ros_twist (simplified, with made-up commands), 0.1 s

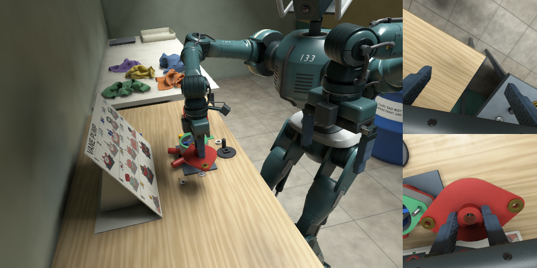R 504 14 137, -1 -1 -100, 29 96 -1, 36. L 406 389 289, 0 0 -100, 0 100 0, 110. Base. Camera 850 689 624, -41 -77 -49, -86 50 -8

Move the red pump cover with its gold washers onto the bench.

right_twist: {linear: {x: 0.040, y: 0.103, z: -0.135}, angular: {x: 0.00, y: 0.00, z: 0.00}}
right_gripper: {position: 0.026}
left_twist: {linear: {x: 0.000, y: 0.000, z: 0.000}, angular: {x: 0.00, y: 0.00, z: 0.00}}
left_gripper: {position: 0.110}
cmd_vel: {linear: {x: 0.000, y: 0.000}, angular: {z: 0.00}}
